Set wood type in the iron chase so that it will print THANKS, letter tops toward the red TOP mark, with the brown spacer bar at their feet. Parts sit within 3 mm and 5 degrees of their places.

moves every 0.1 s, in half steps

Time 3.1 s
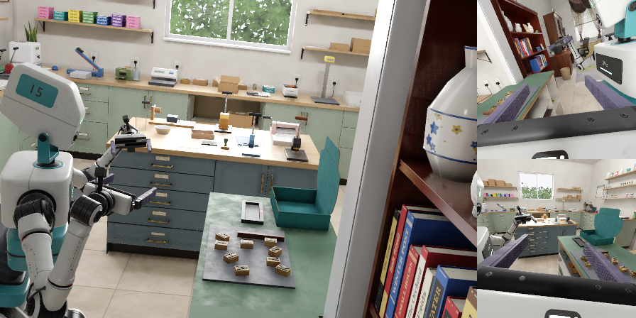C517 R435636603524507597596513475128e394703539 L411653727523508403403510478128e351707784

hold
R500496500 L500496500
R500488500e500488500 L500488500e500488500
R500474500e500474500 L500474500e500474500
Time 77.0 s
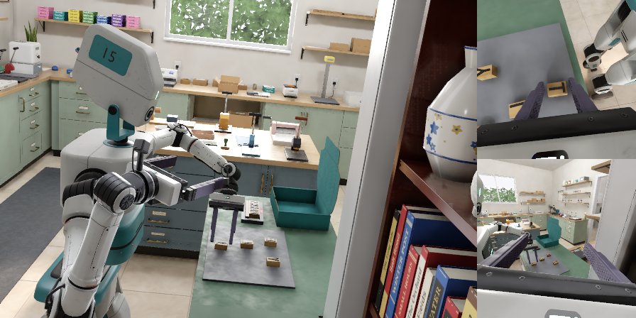C517 R485597530552507585584513447128e427663482 L506706660495580440400500509056e451633743

hold
hold
hold
hold
L500496500
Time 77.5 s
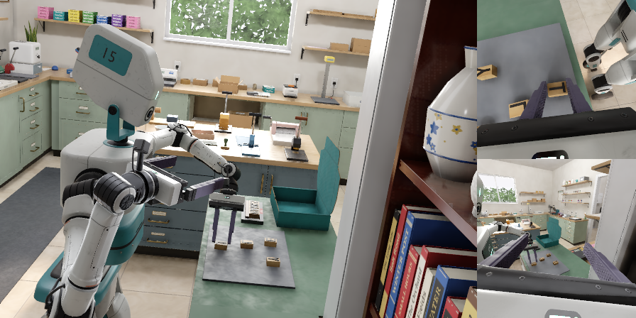C517 R485597530552507585584513447128e427663482 L506706660495580440400500509044e451633743

L500484500
L501468502500496500500
L504452509500482500500
L508446521500468500500
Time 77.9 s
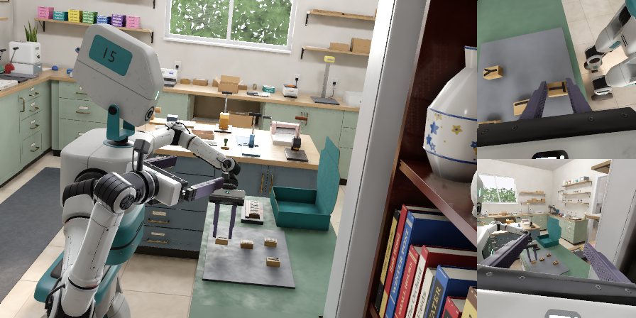C517 R485597530552507585584513447128e427663482 L506700660498580440400500503044e448631745

L514456533500454500500
L520470541498442501500
L523482547498438501500
L523488551500440500500
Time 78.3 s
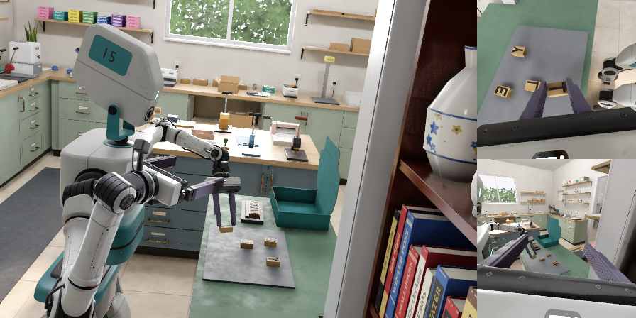C517 R485597530552507585584513447128e427663482 L510692669522580444407500463044e433630748

L523492551500440500500
L523494551500438500500e453506500
L524494550500438500500e464508500
L524494550500438500500e477504498
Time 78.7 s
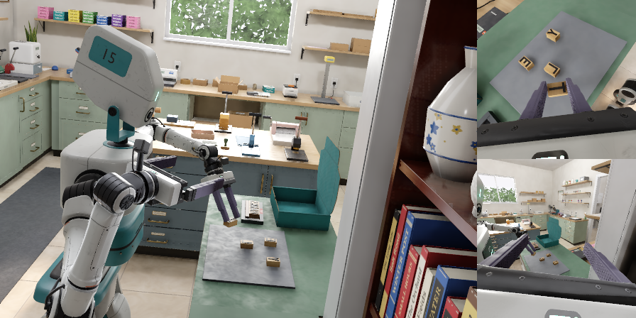C517 R485597530552507585584513447128e427663482 L515691680545580460433500426044e422631749

L523498551501438502500e490500498
L523500551501438502500e504500498
L525500552500438500500e517500498
L525500552500438500500
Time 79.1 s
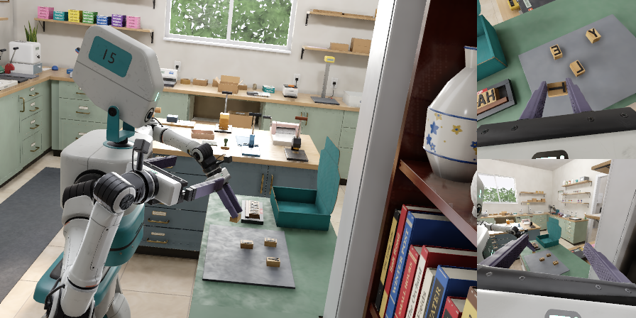C517 R485597530552507585584513447128e427663482 L520690692558580484474500404044e422631749

L523500551500438500500
L523500551500436500500
L523500551500436500500
L524500550500438500500e570494488
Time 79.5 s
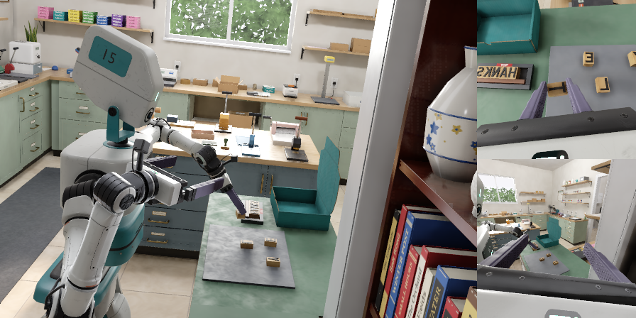C517 R485597530552507585584513447128e427663482 L525690703559580512520500402044e433631748

L525502552500438500500e573490485
Re499500503 L523502551502438499500e574490479
L523504551502438499500e572496474
L523502551500438500500e570498470
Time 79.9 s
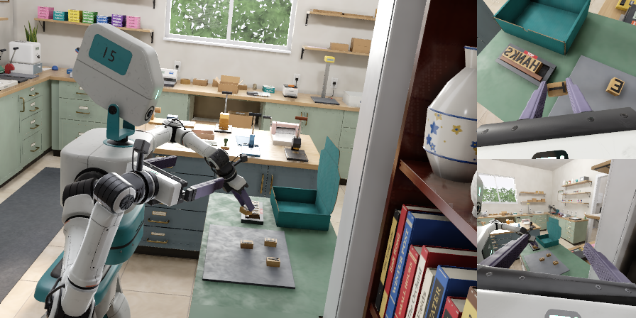C517 R485597530552507585584513447128e426663482 L530691713550580535558500418044e448629744

L523506551501438502500e569494469
L522506549500438500500
L522510549500440500500
L522514549500440500500
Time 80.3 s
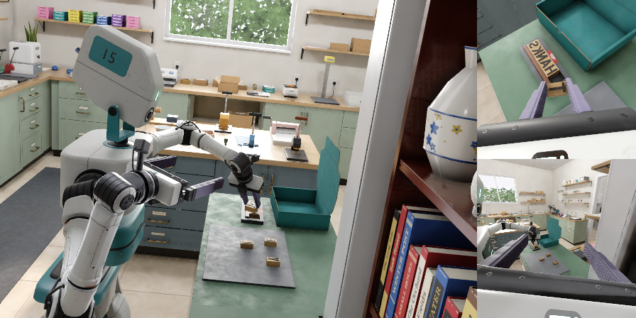C517 R485597530552507585584513447128e426663482 L535692724528580553589500454044e463629737

L520518546502446499500
L518522538502454499500
L513526527500468500500
L508526516499480498500
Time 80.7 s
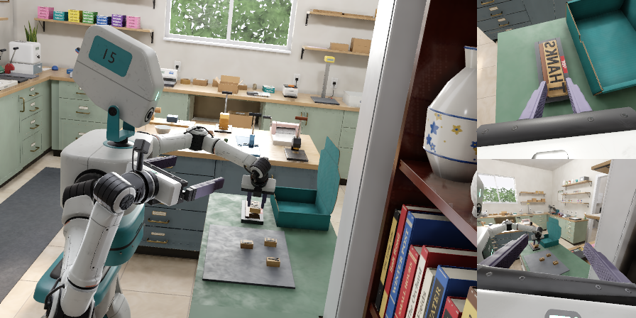C517 R485597530552507585584513447128e426663482 L539697734504580560600501493044e472631730

L503518510
hold
L500500500
hold
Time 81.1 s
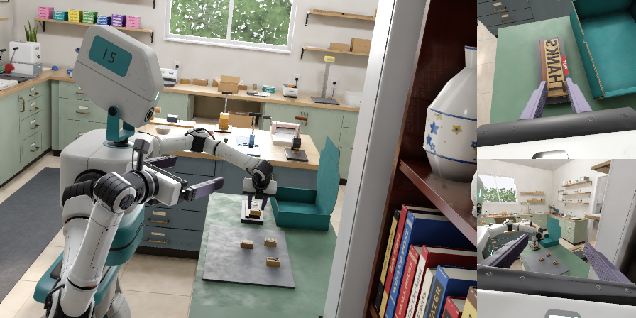C517 R485597530552507585584513447128e426663482 L540699735502580560600500497044e473632730

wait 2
L500502500
L498506501
L498510501
L498508501
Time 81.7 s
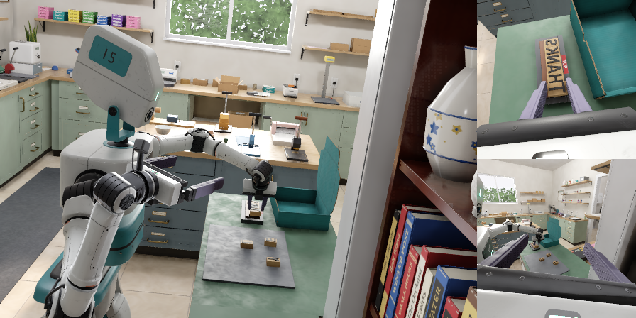C517 R485597530552507585584513447128e426663482 L540700735502580560600500496044e473633730

L500508500
L500508500
L500506500
L499504503
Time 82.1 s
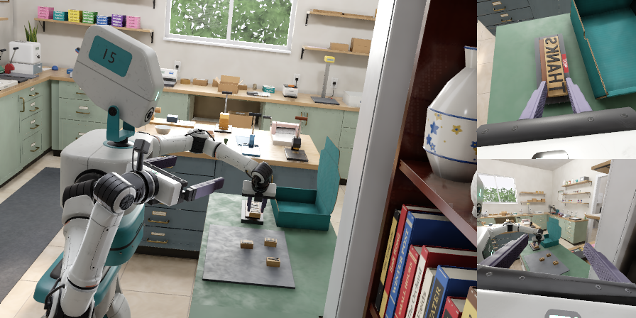C517 R485597530552507585584513447128e426663482 L539702735502580560600500496044e473633729

L495504504
L494504505
L495506504
L499508503
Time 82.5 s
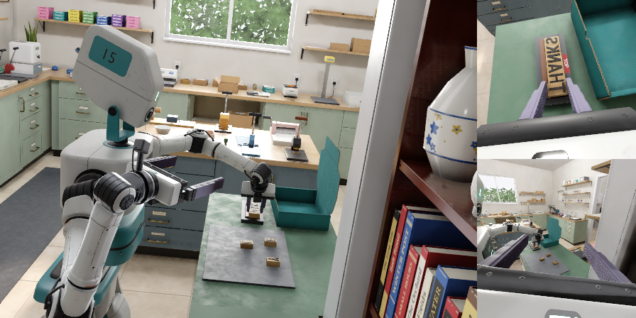C517 R485597530552507585584513447128e426663482 L539703736503580560600499496044e472633730

L499510503501498502500
L499510503
L498510501
L500510500
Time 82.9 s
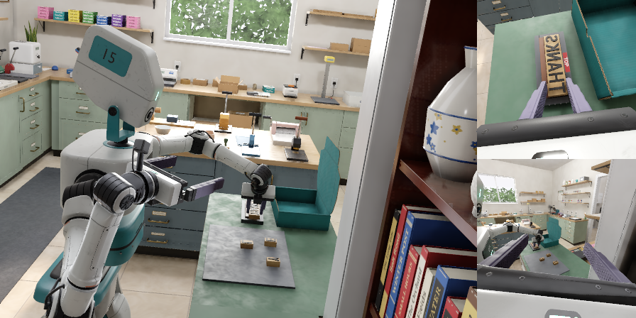C517 R485597530552507585584513447128e426663482 L539705736502580560600500497044e473634730

L500508500
hold
hold
L501502502500500500512
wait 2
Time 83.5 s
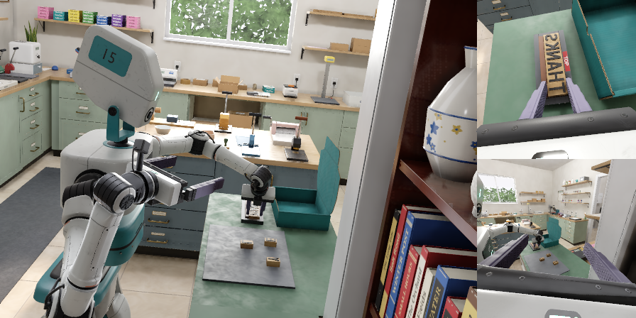C517 R485597530552507585584513447128e426663482 L539706736502580560600500497044e473635729

hold
L500498500
L499488498
L499474498
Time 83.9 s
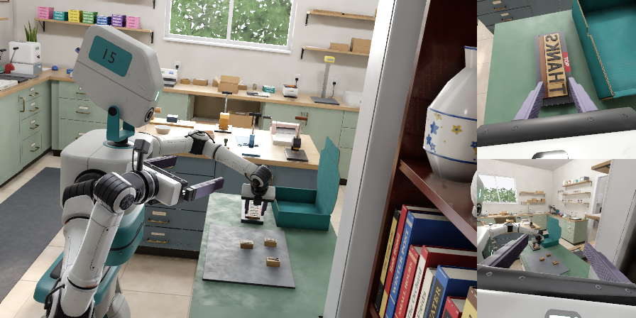C517 R485597530552507585584513447128e426663482 L539705736502580560600500497056e473634730

L498458496
L497444493
L493430477
L487424460e503468496
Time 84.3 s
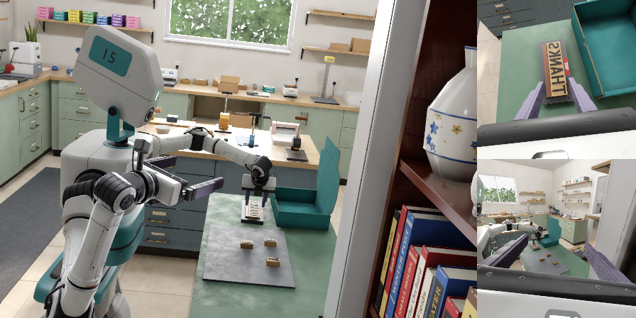C517 R485597530552507585584513447128e426663482 L538695734502580560600500497056e472630730

L482428444e507464492
L478438437e515460484
L479448439e514454482
L484458448e513452480
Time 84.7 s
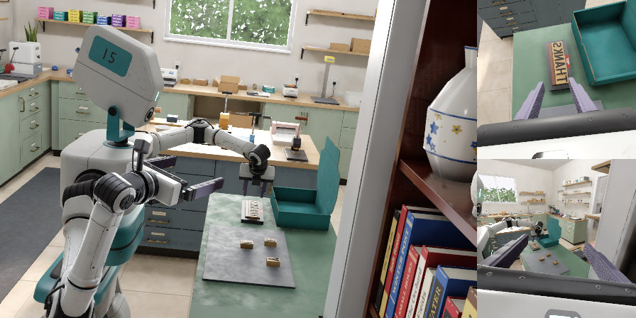C517 R485597530552507585584513447128e426663482 L534679721502580560600500497056e474622728

L488472461e510466484
L491482478e507478488
L495492489
L498498496
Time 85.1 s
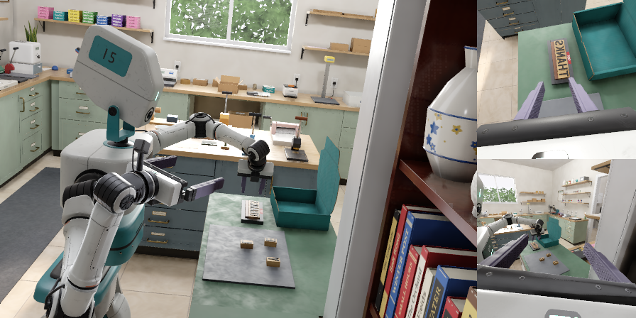C517 R485597530552507585584513447128e426663482 L532675715502580560600500497056e476616725

hold
hold
hold
hold
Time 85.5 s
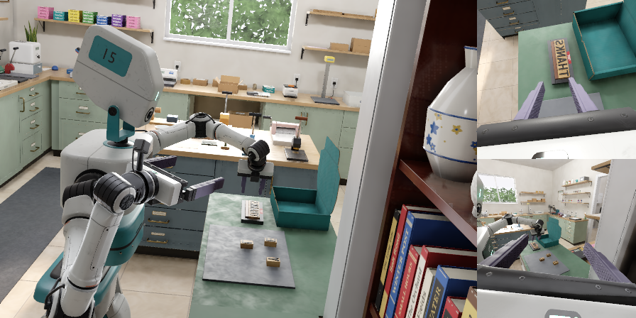C517 R485597530552507585584513447128e426663482 L532675715502580560600500497056e476616725

hold
hold
hold
hold
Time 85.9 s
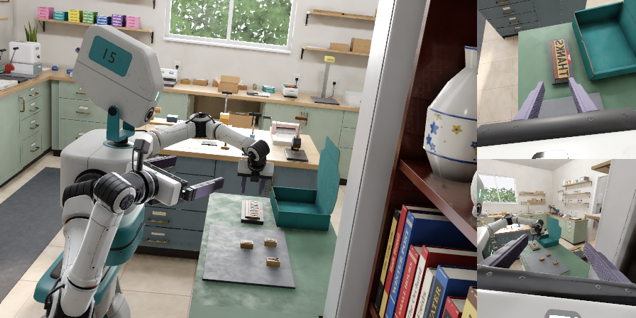C517 R485597530552507585584513447128e426663482 L532675715502580560600500497056e476616725

done
